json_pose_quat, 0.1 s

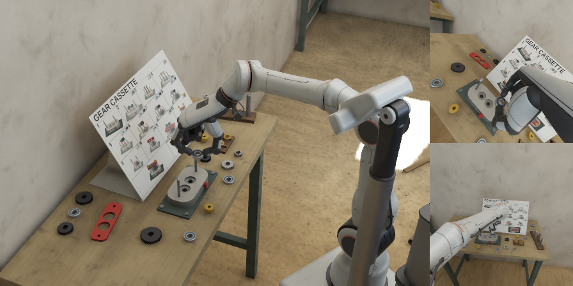R 540 213 123, -3 5 -100, 63 78 2, 15, tips 24 40 155, 25 89 157, 9 64 89, -14 61 80, -31 60 73. Base. Camera -624 947 1246, 65 -44 -62, -57 -82 -1
{"arm": {"position": [0.540, 0.213, 0.123], "rotation": [0.024, -0.333, -0.942, -0.020], "gripper": 0.015, "thumb": [0.024, 0.040, 0.155], "index": [0.025, 0.089, 0.157], "middle": [0.009, 0.064, 0.089], "ring": [-0.014, 0.061, 0.080], "little": [-0.031, 0.060, 0.073]}, "base": [0.000, 0.000, 0.000]}

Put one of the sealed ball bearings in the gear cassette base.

{"arm": {"position": [0.527, 0.257, 0.095], "rotation": [0.028, -0.275, -0.961, -0.023], "gripper": 0.000, "thumb": [0.025, 0.049, 0.152], "index": [0.026, 0.081, 0.153], "middle": [0.009, 0.064, 0.090], "ring": [-0.015, 0.061, 0.079], "little": [-0.030, 0.059, 0.073]}}
